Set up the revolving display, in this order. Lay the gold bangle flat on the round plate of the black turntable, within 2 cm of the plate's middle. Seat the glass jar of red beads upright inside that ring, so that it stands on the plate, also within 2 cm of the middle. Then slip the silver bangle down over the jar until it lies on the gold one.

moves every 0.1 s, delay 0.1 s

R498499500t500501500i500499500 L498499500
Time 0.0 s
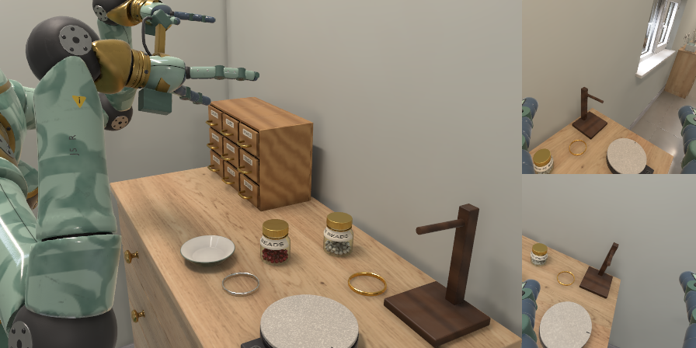C521 R488527392581529551558457431083t500451596i500549597e455570341 L471513463588512453453496412083t500550596i500451597e419562512

R502505504500501501500t500505502i500493503
R507514510501502502500t500516504i500475504
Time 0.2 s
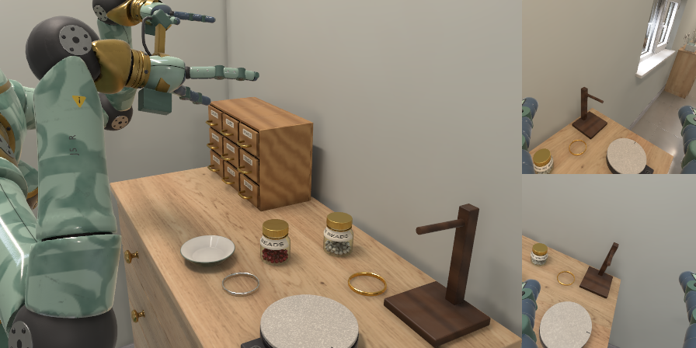C521 R489527392581529551558458431083t500451597i500548597e455570341 L471513463588512453453496412083t500550596i500451597e419562512

R513525517502504503500t500506502i500491503
R519533522503506504500t500514502i500478501
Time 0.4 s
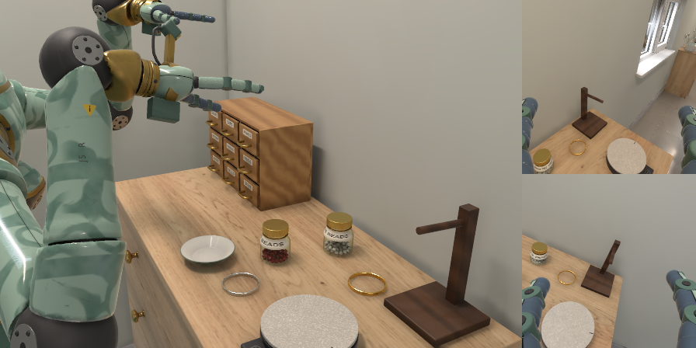C521 R491531394582530549558459429066t500460599i500536600e455572342 L471513463588512453453496412083t500550596i500451597e419562512

R521538525503508505500t500491497i500514496
R521540526503509506500
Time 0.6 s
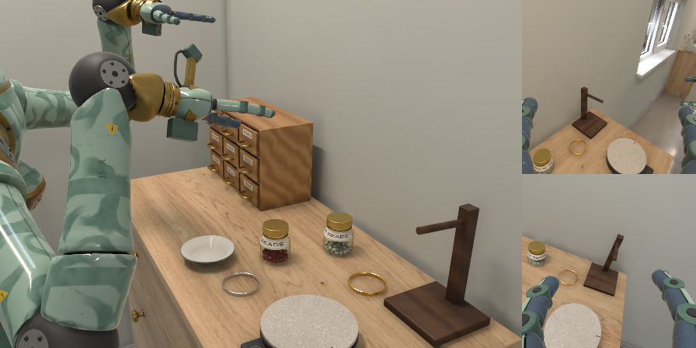C521 R496539399583532546555463425055t500464600i500530601e454575343 L471513463588512453453496412083t500550596i500451597e419562512

R522540526504509507500
R523540526504509507500
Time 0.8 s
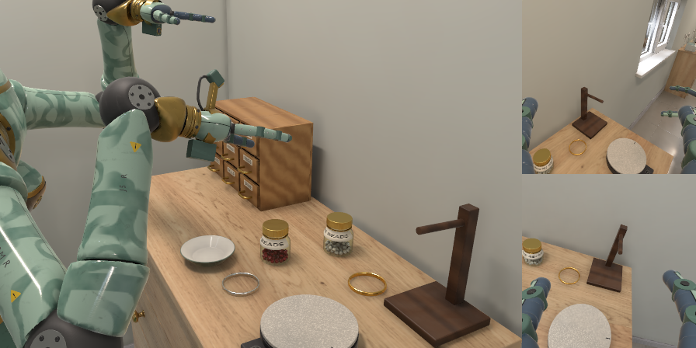C521 R501548405584535541552468421077t500455598i500543599e454579346 L471513463588512453453496412083t500550596i500451597e419562512

R522540526504510507500i500503499
R522540527504511508500
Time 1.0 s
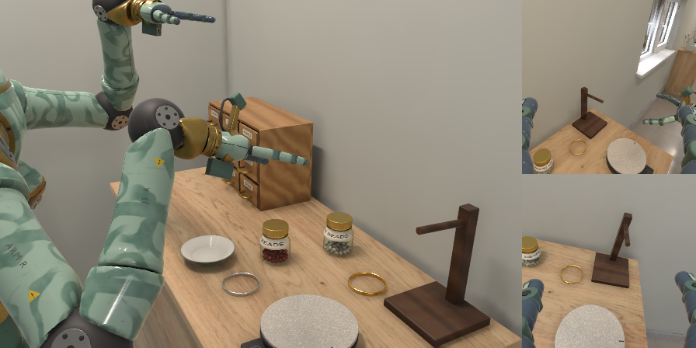C521 R506556410585538536548473417083t500453597i500547597e455583350 L471513463588512453453496412083t500550596i500451597e419562512

R523540527505511508500
R523540526505510507500
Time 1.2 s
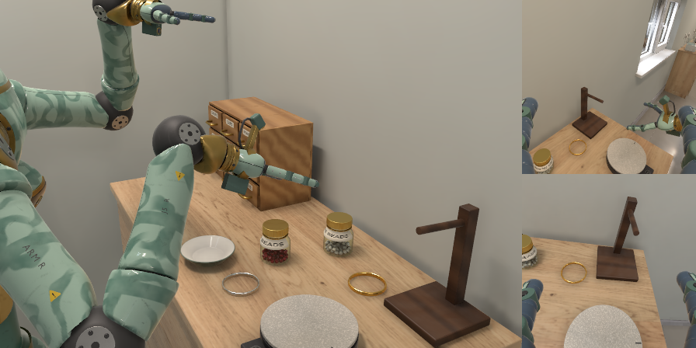C521 R510563414585542532544477413083t500452597i500547597e456587357 L471513463588512453453496412083t500550596i500451597e419562512

R522541526504510508500
R522540526504510508500
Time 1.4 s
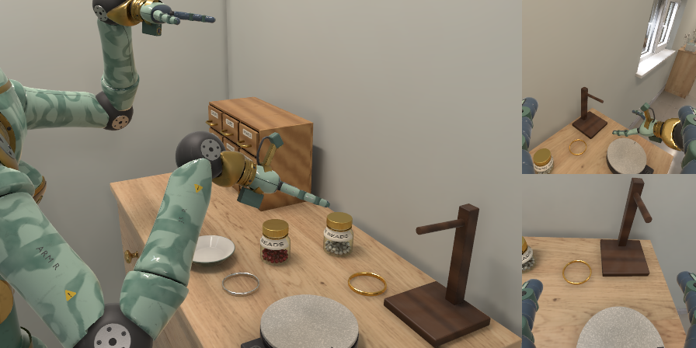C521 R516574421585546526537484408083t500452597i500548597e456592364 L471513463588512453453496412083t500550596i500451597e419562512

R523540526504510507500
R523540526504510507500e502507534
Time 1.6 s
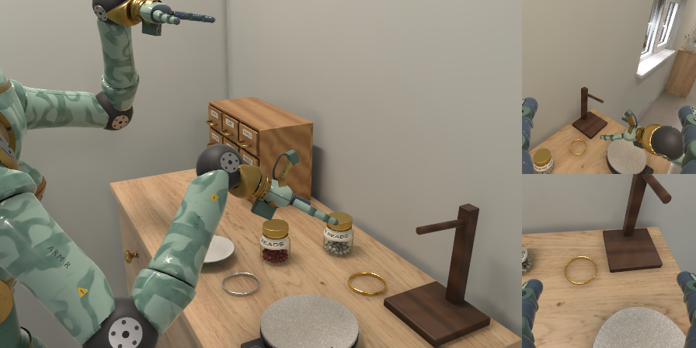C521 R520581425584550522532488406083t500452597i500548597e456595371 L471513463588512453454496412083t500550596i500451597e419562512

R523540526504509507500e503503534
R523540526504509506500e503500535
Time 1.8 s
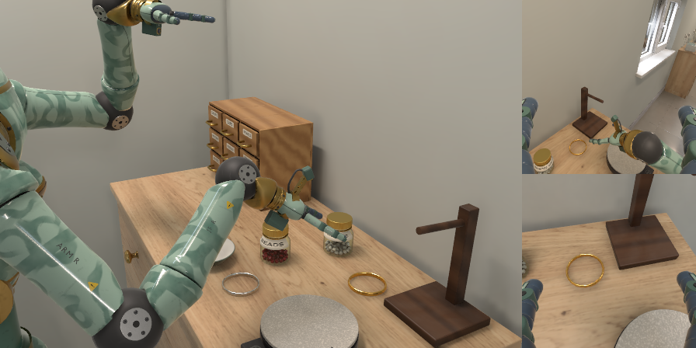C521 R525590431583553518526492404083t500452597i500548597e456597379 L471513463588512453454496412083t500550596i500451597e419562512

R522539525504508506500
R522538524503507505500
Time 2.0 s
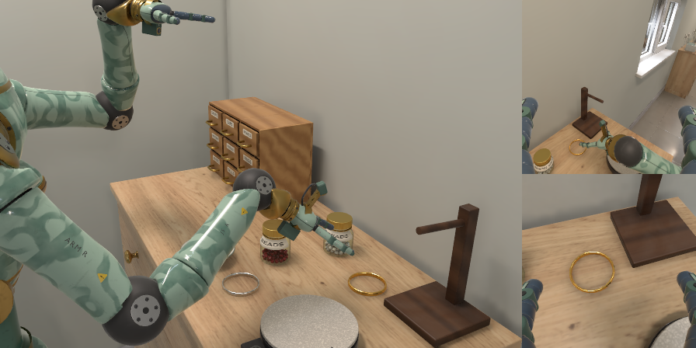C521 R531599437581557514520496402083t500452597i500548597e457597386 L471513463588512453453496412083t500550596i500451597e419562512

R518533520502505504500
R514526516
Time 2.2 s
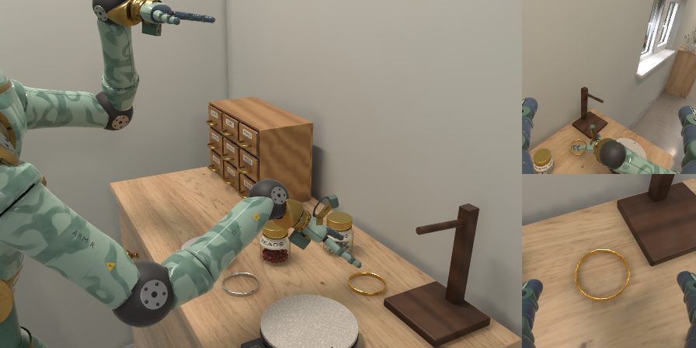C521 R537609443579560510514499401083t500452597i500548597e458596393 L471513463588512453454496412083t500550596i500451597e419562512

R509516510
R503506503
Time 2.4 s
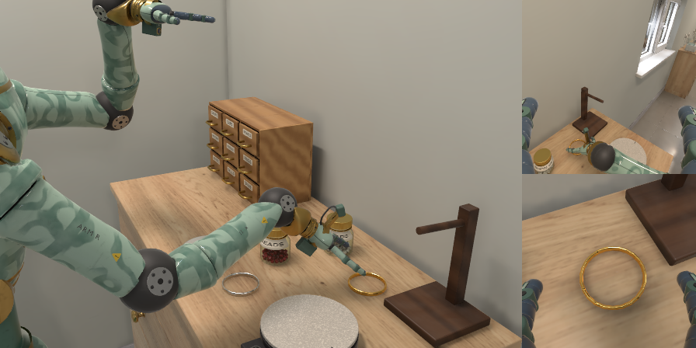C521 R540614446579561510513500401083t500452597i500548597e459594399 L471513464588512453453496412083t500550596i500451597e419562512

hold
R499499499
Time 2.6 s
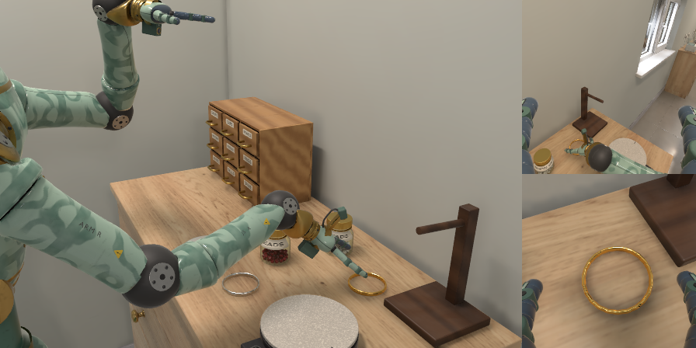C521 R540615447579561510513500401083t500452597i500548597e459593400 L471513464588512453453496412083t500550596i500451597e419562512

hold
L499500500
R503504499
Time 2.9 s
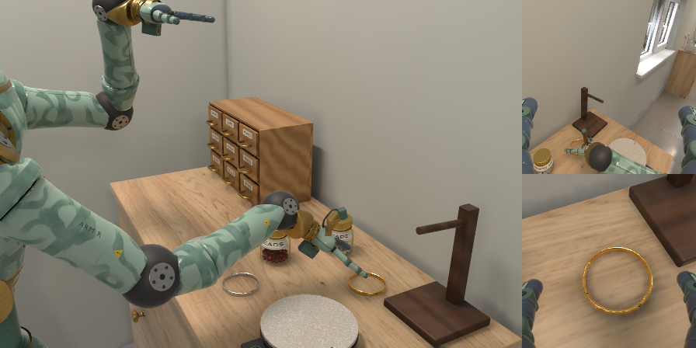C521 R540615447579561510513500401083t500452597i500548597e459593400 L471513463588512453453496412083t500550596i500451597e419562512

R510511498
R513516498
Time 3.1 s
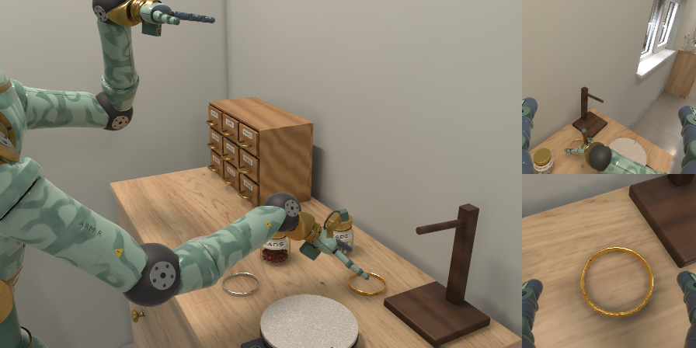C521 R542616447579561510513500401083t500452597i500548597e459593401 L471513464588512453453496412083t500550596i500451597e419562512

R511521498
R506520498
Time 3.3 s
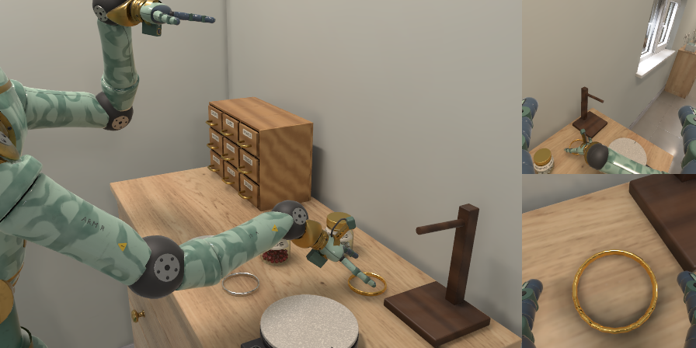C521 R545620446579561510513500401083t500452597i500548597e460591403 L471514464588512453453496412083t500550596i500451597e419562512

R502515499
R499508499
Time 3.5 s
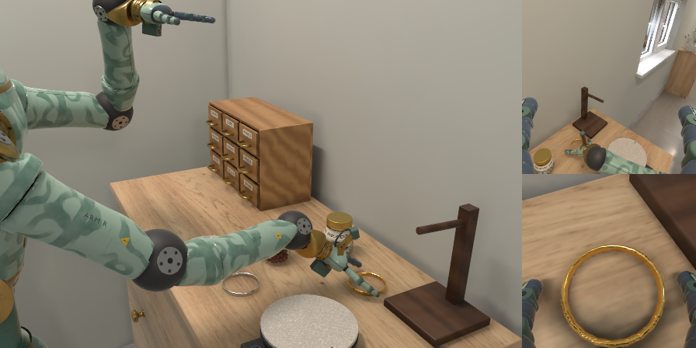C521 R546624446578561510513500401083t500452597i500548597e461590405 L471514464588512453453496412083t500550596i500451597e419562512

hold
hold
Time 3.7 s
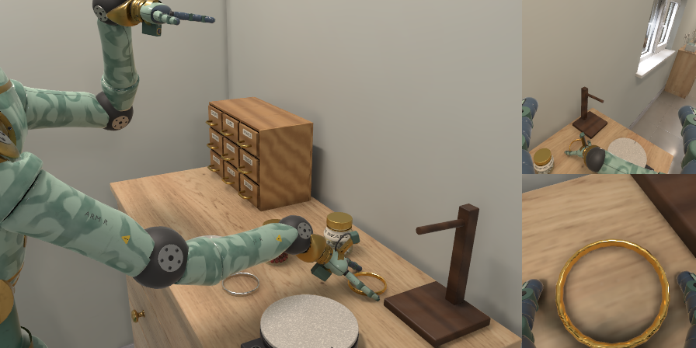C521 R546626446579561510513500401083t500452597i500548597e461589406 L471513464588512453453496412083t500550596i500451597e419562512

L499499499
Rt500501500i500499500
Rt500511500i500488500
Rt500512500
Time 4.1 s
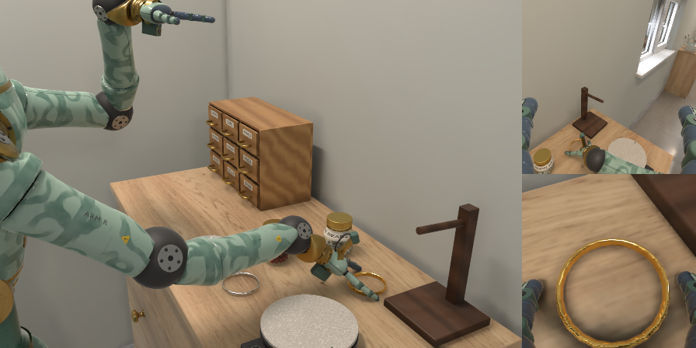C521 R546626446579561510513500401083t500452596i500547597e461589406 L471513464588512453453496412083t500550596i500451597e419562512

Rt500511500i500489500
Rt500505501i500493501
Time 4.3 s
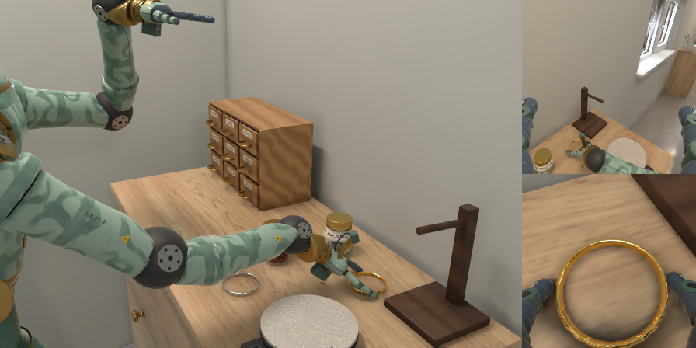C521 R546626446579561510513500401068t500460597i500539597e461589406 L471513464588512453453496412083t500550596i500451597e419562512

Rt500510501i500484501
Rt500515501i500477500
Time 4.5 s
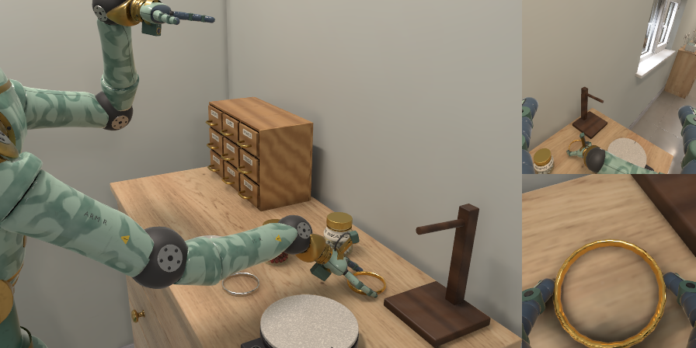C521 R546626446579561510513500401066t500461597i500538597e461589406 L471513464588512453453496412083t500550596i500451597e419562512

R499496498
R499489498t500516499i500476498
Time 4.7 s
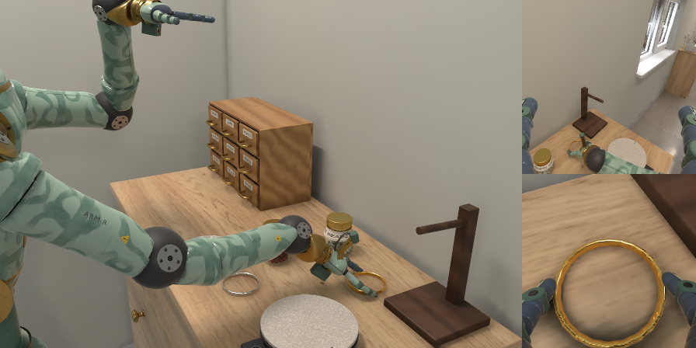C521 R546626446579561510513500401064t500462597i500537597e461589406 L471513464588512453453496412083t500550596i500451597e419562512

R496479495i500477498
R491471489t500516499e499508480
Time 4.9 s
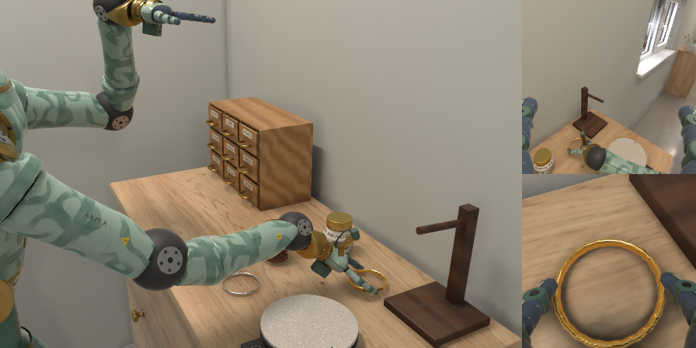C521 R546624446578561510513500401063t500462597i500536597e461590405 L472514464588512453453496412083t500550596i500451597e419562512

R483470480500499500500e496513469
R475476470500498500500e489517460
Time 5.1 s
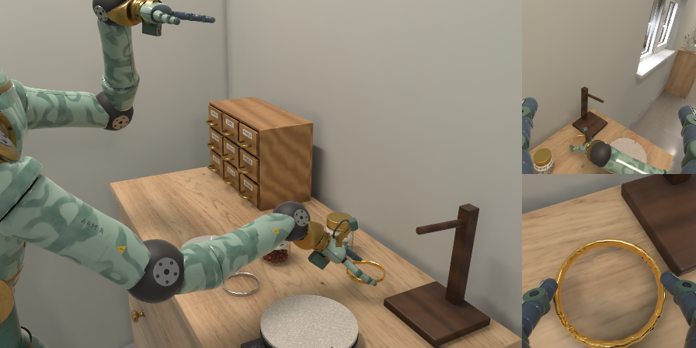C521 R544617443579561510513500401063t500463597i500536597e460592401 L471513464588512453453496412083t500550596i500451597e419562512

R470483463500498500500e484518456
R468489460500498499500e481515455
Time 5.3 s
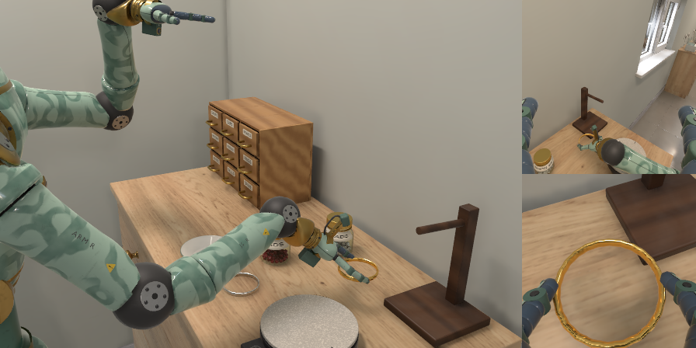C521 R538613436578561511514500401063t500463597i500536597e458596392 L471513464588512453453496412083t500550596i500451597e419562512

R467492460500497499500e479511454
R467493460500497500500e478506454
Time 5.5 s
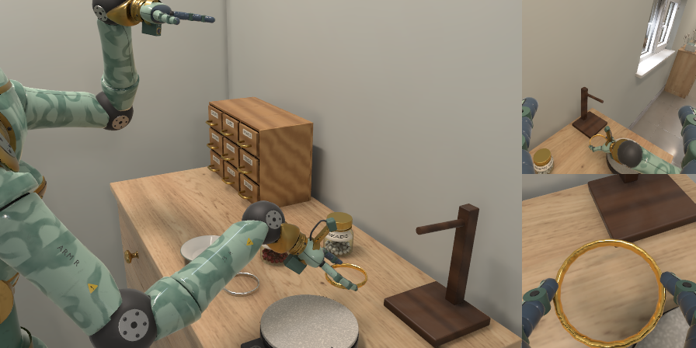C521 R531611428578561512516500401063t500463597i500536597e454599382 L471513463588512453453496412083t500550596i500451597e419562512

R468496462e478503457
R471498465500499500500
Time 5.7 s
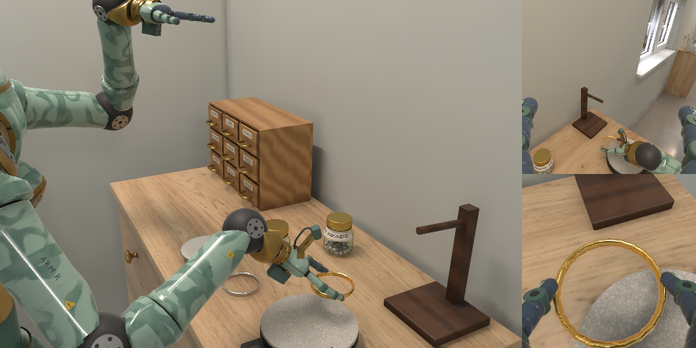C521 R524610419578561514518500402063t500463597i500536597e449601372 L471513463588512453453496412083t500550596i500451597e419562512

R477502472500499500500
R485508482
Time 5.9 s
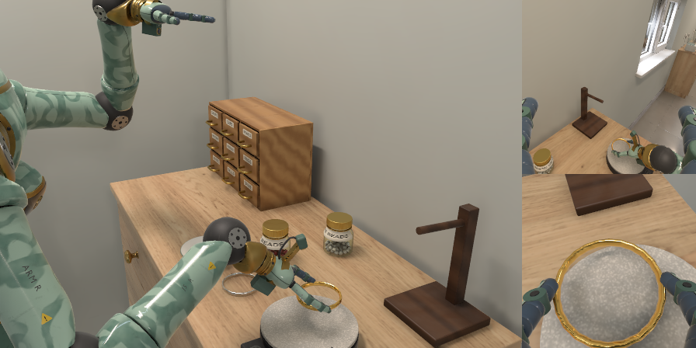C521 R519610412578561515519500402063t500463597i500536597e444601363 L471513463588512453453496412083t500550596i500451597e419562512

R492509491
R496504497
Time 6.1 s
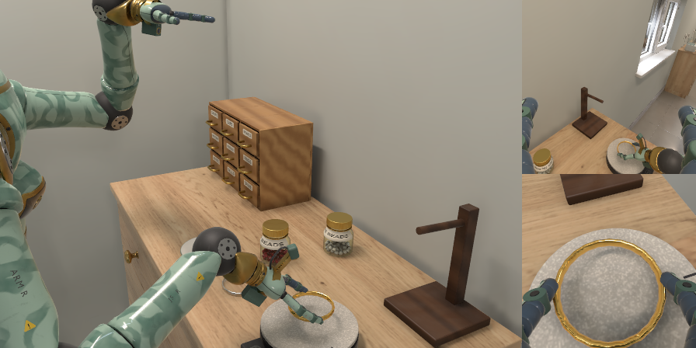C521 R516612409578561515519500402063t500463597i500536597e440601359 L471513463588512453453496412083t500550596i500451597e419562512

hold
hold
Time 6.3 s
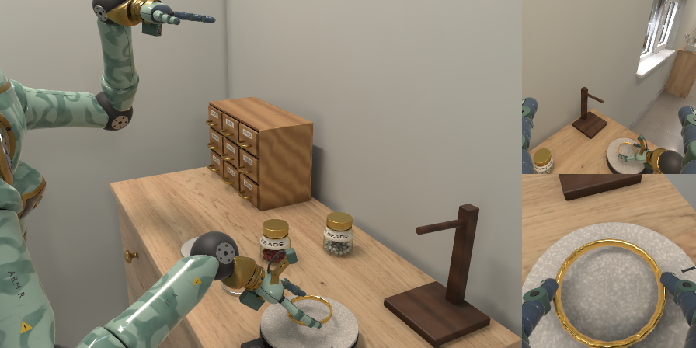C521 R516613409578561515519500402063t500463597i500536597e439601358 L471513463588512453453496412083t500550596i500451597e419562512

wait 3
R498498500
hold
hold
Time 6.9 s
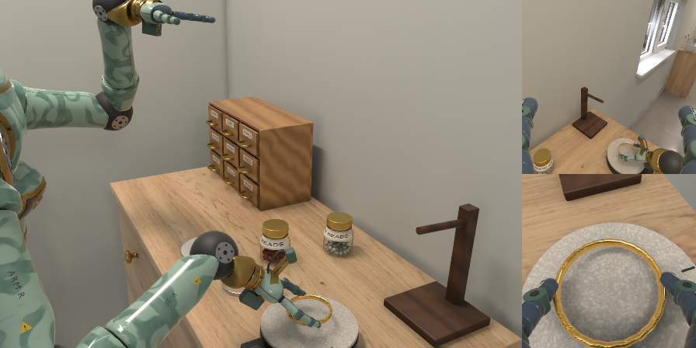C521 R516613409578561515519500402063t500463597i500536597e439601358 L471513463588512453453496412083t500550596i500451597e419562512

R499500500
R499505499
R498510499
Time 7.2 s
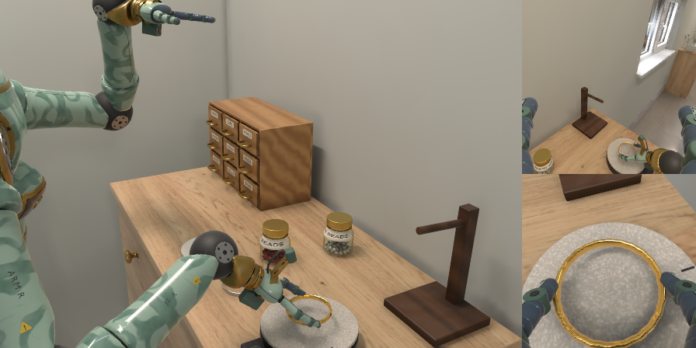C521 R516613409578561515519500402063t500463597i500536597e439601358 L471513463588512453453496412083t500550596i500451597e419562512

R498510499
R499508500
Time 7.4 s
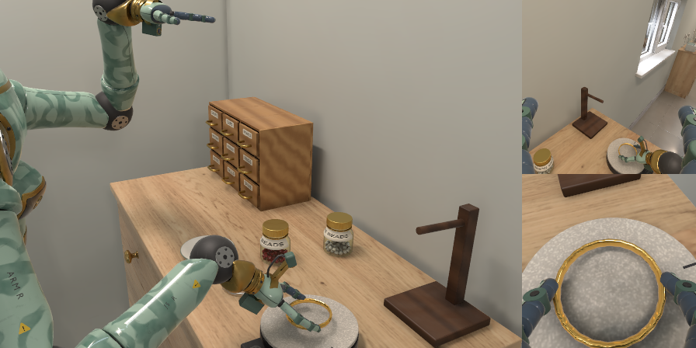C521 R516615408578561515519500402063t500463597i500536597e438601358 L471513463588512453453496412083t500550596i500451597e419562512

R499504500
hold
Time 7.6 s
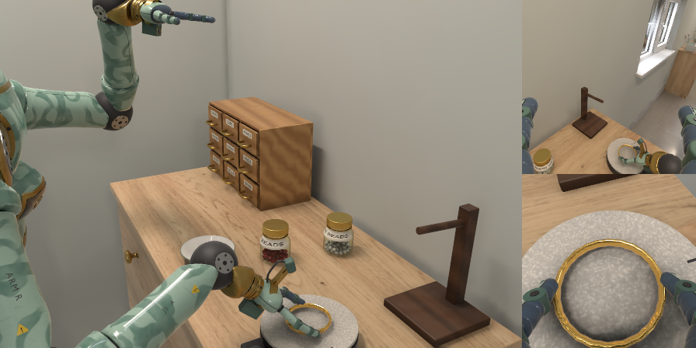C521 R515617408578561515519500402063t500463597i500536597e438602358 L471513463588512453453496412083t500550596i500451597e419562512

hold
Rt500512500i500483499
Rt500504500i500494500
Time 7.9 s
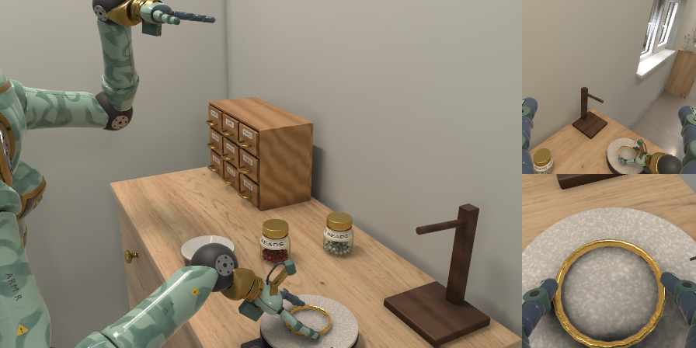C521 R515617408578561515519500402064t500463597i500537597e437602358 L471513463588512453453496412083t500550596i500451597e419562512

Rt500499500i500501500
Rt500497500i500503500
Rt500495500i500504501
Rt500492500i500507500
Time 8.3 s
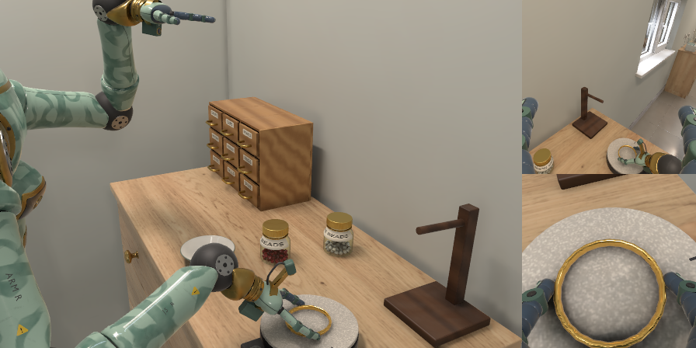C521 R515617408578561515519500402067t500461596i500539597e437602358 L471513463588512453453496412083t500550596i500451597e419562512

R499500500t500495500i500505500
hold
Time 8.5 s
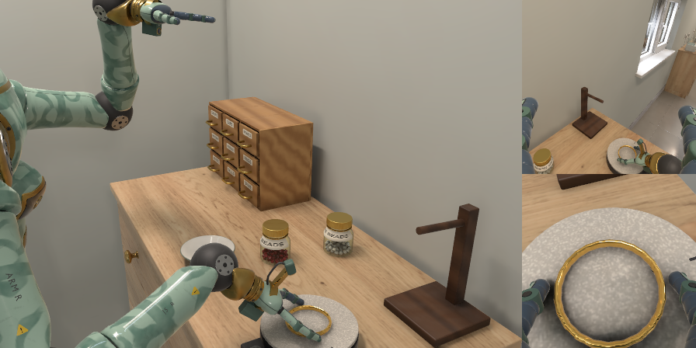C521 R515617408578561515519500402078t500455596i500544597e437602358 L471513463588512453453496412083t500550596i500451597e419562512

R499497500t500498500i500505499
R496488502t500496500
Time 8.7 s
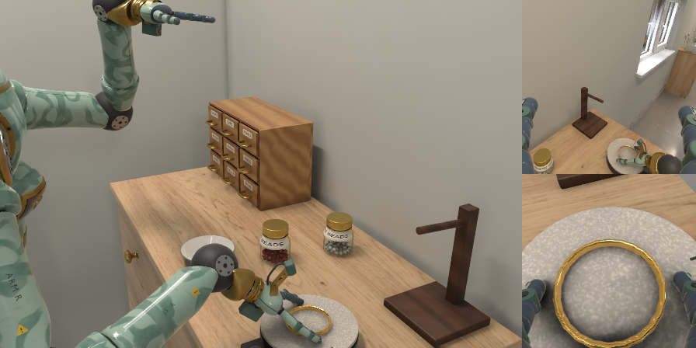C521 R515617408578561515519500402080t500454596i500545597e437602358 L471513463588512453453496412083t500550596i500451597e419562512

R493478506e508496500
R489474518500498500500
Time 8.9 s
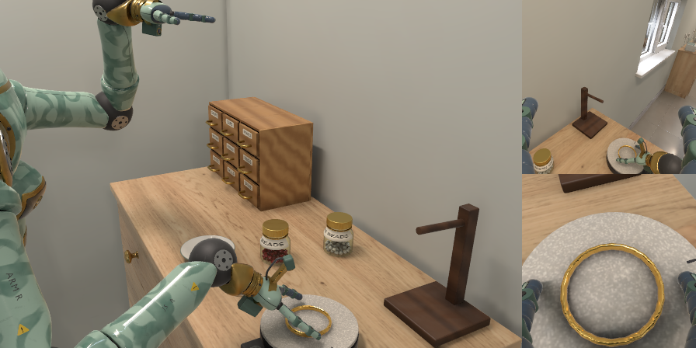C521 R515614409578561515519500402083t500451596i500549597e438602358 L471513463588512453453496412083t500550596i500451597e419562512

R485475532500496500500
R483481542500491501500
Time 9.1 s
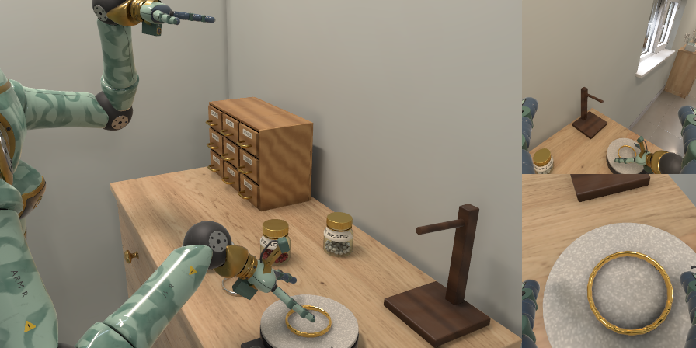C521 R512609414577561516521500402083t500450596i500549596e440601359 L471513463588512453453496412083t500550596i500451597e419562512

R483487546499486501500
R484491546499483501500e514500521
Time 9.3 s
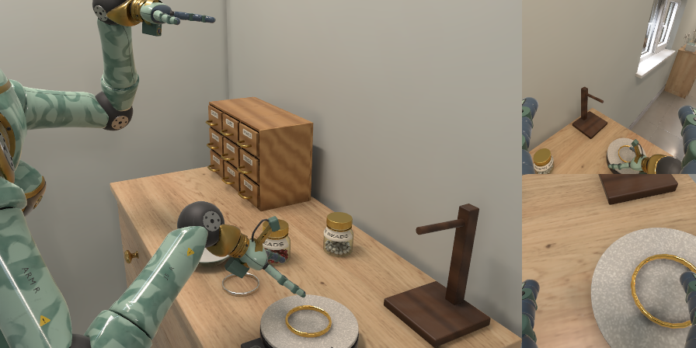C521 R509606423575562522528500404083t500450596i500549596e442603364 L471513463588512453453496412083t500550596i500451597e419562512

R485494545500483501500e514498521
R485496545500483502500e513498523
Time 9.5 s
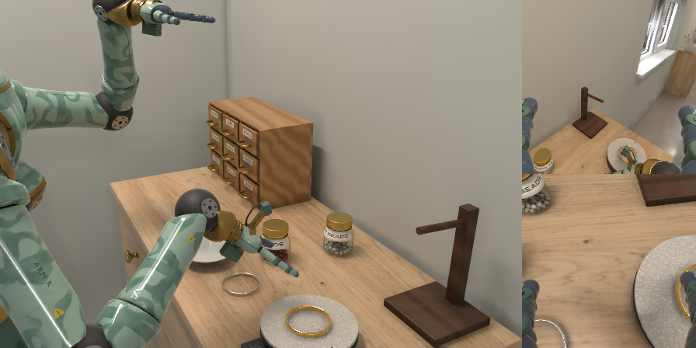C521 R506604433572563531540499408083t500450596i500549596e445603369 L471513464588512453453496412083t500550596i500451597e419562512

R485496545499483502500
R485495545499484501500
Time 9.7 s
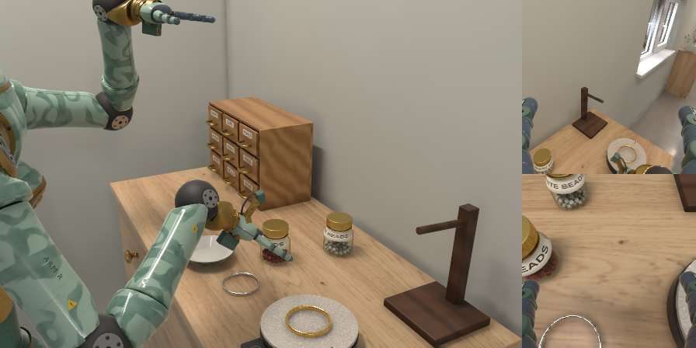C521 R503604441568563537548500412083t500450596i500549596e447602374 L471513463588512453453496412083t500550596i500451597e419562512

R486495543500486501500
R488496536500490501500
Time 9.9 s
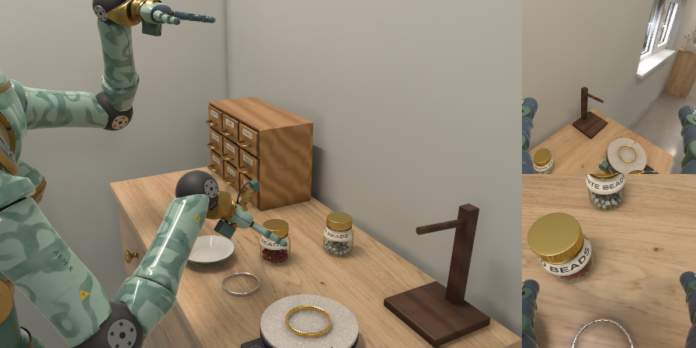C521 R500603453561565546561499420083t500450596i500549596e450602379 L471513464588512453453496412083t500550596i500451597e419562512

R490497527500495501500
R494498515500498500500
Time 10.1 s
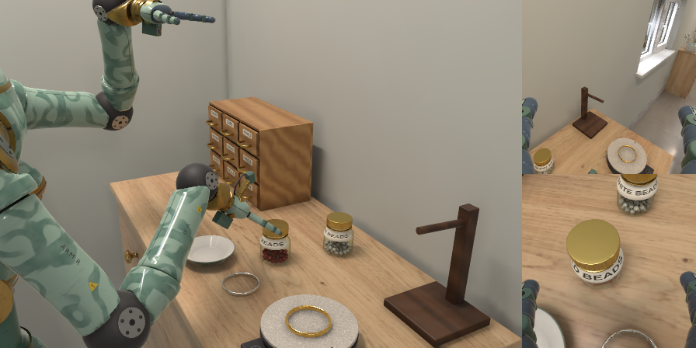C521 R497602460557565550566500424083t500450596i500549596e451602385 L471513464588512453453496412083t500550596i500451597e419562512

hold
hold
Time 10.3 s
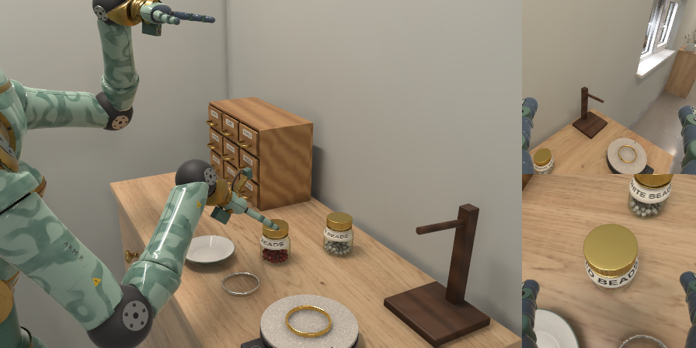C521 R496602463557565550566500425083t500450596i500549596e451602388 L471513464588512453453496412083t500550596i500451597e419562512

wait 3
R499500498
hold
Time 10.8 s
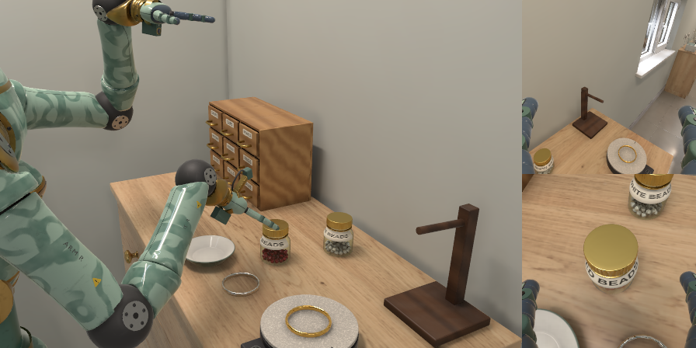C521 R496602463557565550566500425083t500450596i500549596e451602389 L471513464588512453453496412083t500550596i500451597e419562512

hold
hold
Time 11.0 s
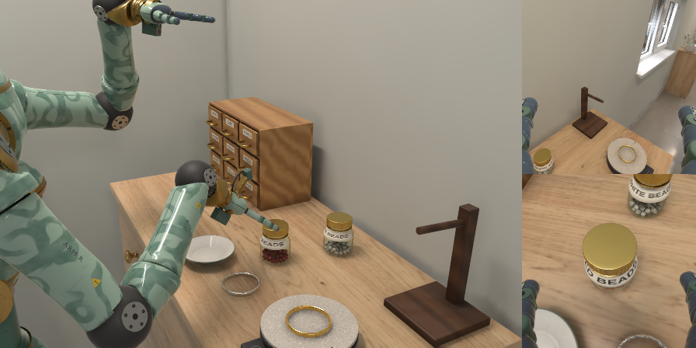C521 R496602462557565550566500425083t500450596i500549596e451602388 L471513464588512453453496412083t500550596i500451597e419562512

R505509504t500505500i500494500
R510521508e501499504
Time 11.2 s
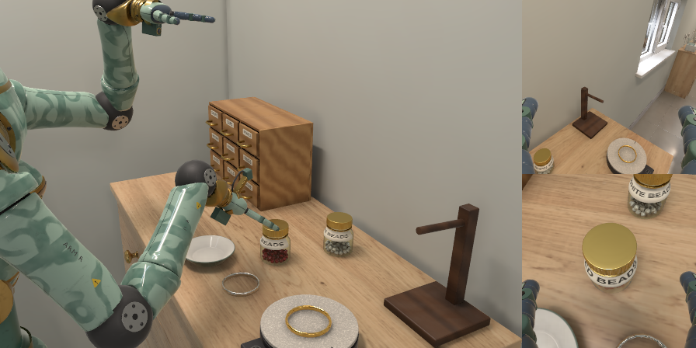C521 R497602463557565550566500425083t500450596i500549596e451602388 L471513464588512453453496412083t500550596i500451597e419562512

R514529511t500505500i500495500
R516531512t500503501i500496501
